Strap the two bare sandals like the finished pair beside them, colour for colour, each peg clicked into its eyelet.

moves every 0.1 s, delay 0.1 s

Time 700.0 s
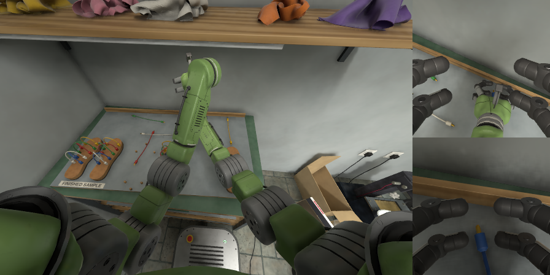C552 R485656426489560579599499515021t519482631i518519631m482520631r482480631e524614305 L482586398471557577593500536060t518538639i518462639m482462639r482538639e475598295

R532468472498503500500
R540470466498503500500
R544472464498503500500e521520475
R545474464498503500500e520517477 L501500499t500498497i500502496m500503496r500498496
R545475464497503500500e519513480 L505504498498502499500t500491492i500508492m500508492r500492492
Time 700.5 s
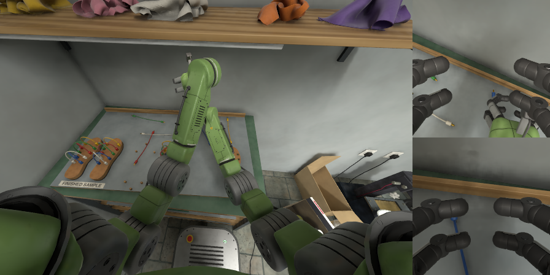C552 R501641412491562578599500511021t519482631i518519631m482519631r482481631e533624293 L482586398471557577593500536060t518538639i518462639m482462639r482538639e475598296

R545476464497503500500 L511510496494504498500t500488492i500512492m500512492r500489492
R546477464498504500500 L523521492488508497500t500491495i500511495m500511495r500489495
R546478464498504499500 L535529490483511496500i500509498m500509498r500491498
R547478464498503499500 L541533488481511495500r500495500
R547478464497503500500 L542533487481510495500t500498500i500505500m500505500r500495500
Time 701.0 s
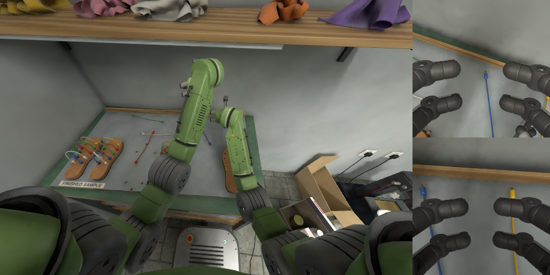C552 R524629393495565576600501506021t519482631i518519631m482519631r482481631e543630282 L491595396480569569597501526035t518526631i518475631m482475631r482525631e476597296

R548478463497503500500 L543536486481509494500t500497500i500505500m500505500r500495500
R548478463497503499500 L544537486482508494500t500493500
R547478463498504499500 L542539486483507495500t500495499i500504498m500504498r500496498
R547479463498504500500 L539540487483507495500t500499500i500501500m500501500r500499500
R547479463497504500500 L538543487483506495500t500501499i500502499m500502499r500498499
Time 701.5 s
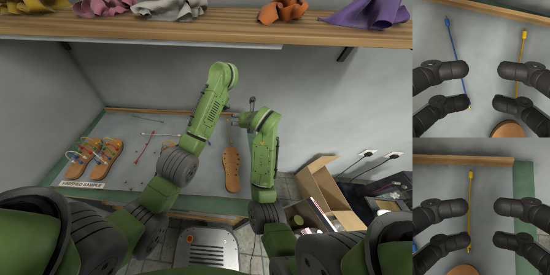C552 R548618375499567574600501501021t519482631i518519631m482519631r482481631e551629273 L514614389496589545599499511023t518520631i518482630m482482630r482519630e482593301

R546479464497504499500 L537546488483505495500t500495497i500509496m500509496r500491496
R544480465497504499500 L533549489484504495500t500498501i500499501m500499501r500500501
R542481467497504499500 L528549490485504496500t500498501
R533484474 L525550491486503496500t500501502r500505503
R522489482498502500500 L522549493487502496500r500503501
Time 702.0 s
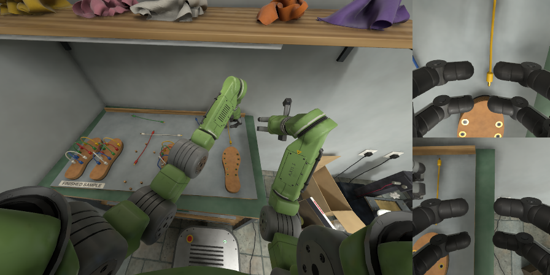C552 R571608357503570572600501495021t519482631i518519631m482519631r482481631e557625267 L532639382505599516600494504018t518518630i518484630m482484630r482516630e489593308

R511495491 L515539495490501496500
L508525497494501497500
L502511498
hold
L499499499
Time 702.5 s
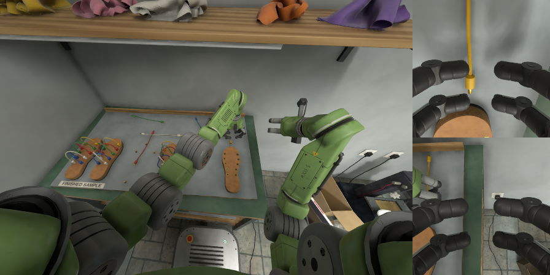C552 R577605352504571570600501493021t519482631i518519631m482519631r482481631e559623265 L540656379510600500600490502021t518518631i518481631m482481631r482518631e492593313

R499499498
hold
hold
hold
R498499499 L498499499
L497499500
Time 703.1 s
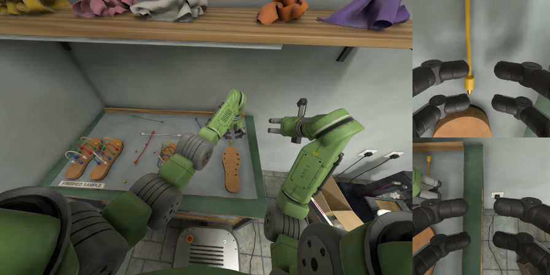C552 R577605352504571570600501493021t519482631i518519631m482519631r482481631e559623265 L540656379510599500599490502021t518518631i518481631m482481631r482518631e492593313

R498499499
hold
hold
hold
L497503498
L495508498
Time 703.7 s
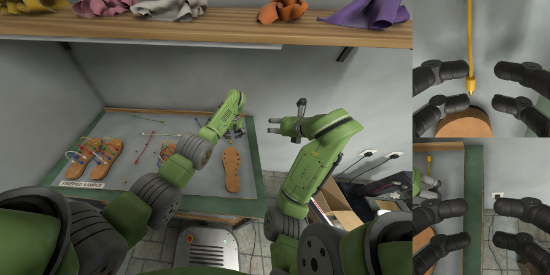C552 R577605352504571570600501493021t519482631i518519631m482519631r482481631e559623265 L539656380510599500599490502021t518518631i518481631m482481631r482518631e492593314

L494513498
L494516499500500500500
L495518498
L497515499
L498510499
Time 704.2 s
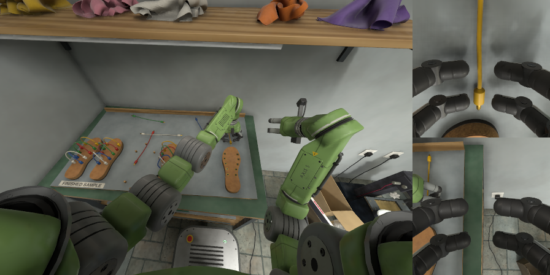C552 R577605352504571570600501493021t519482631i518519631m482519631r482481631e559623265 L537664379510600500599490502021t518518631i518481631m482481631r482518631e491597313

L499506499
hold
hold
hold
Lt500496500i500503500m500502500r500497500
Lt500494500i500505500m500505500r500495500
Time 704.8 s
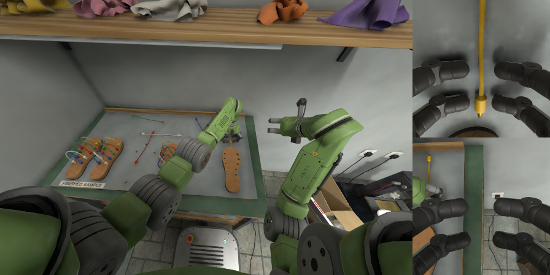C552 R577605352504571570600501493021t519482631i518519631m482519631r482481631e559623266 L537666380510600500599490502021t518518631i518481630m482482630r482518631e491598314

Lr500495500
Lt500496500i500505501r500495500
Lt500497500i500504501m500504501r500495500
Li500505501m500504501r500495500
Lt500497500i500505500m500502500r500499500
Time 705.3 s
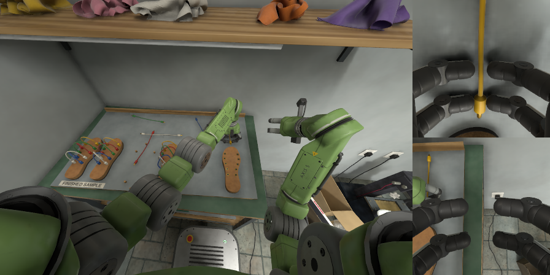C552 R577605352504571570600501493021t519482631i518519631m482519631r482481631e559623266 L537666380510600501599490502009t518512631i518487631m482486630r482512631e491598313

Lt500497500i500505500m500499500
Lt500496500i500506500m500499500
Lt500496500i500505500r500500499
Lt500496499i500506499
Lt500495499i500506499
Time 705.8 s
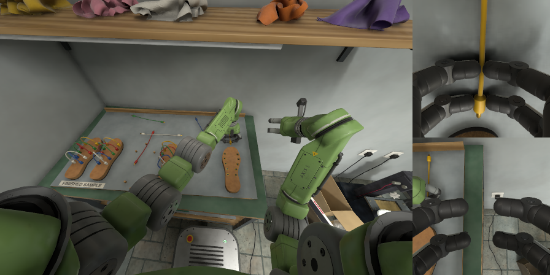C552 R577605352504571570600501493021t519482631i518519631m482519631r482481631e559623266 L537666380510600501599490502000t518508632i518492632m482486631r482512631e491598313

Lt500490492i500517488m500516491r500484490
Lt500480483i500529474m500529478r500471477
Lt500474474i500537459m500536465r500464465
Lm500535466
Li500537461m500535468r500465467
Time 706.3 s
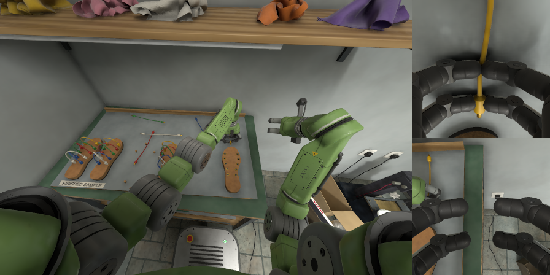C552 R577605352504571570600501493021t519482631i518519631m482519631r482481631e559623266 L537666380510600501599490503000t518506631i518492631m482488629r482509629e491598313

Lt500475476
hold
hold
hold
hold
hold
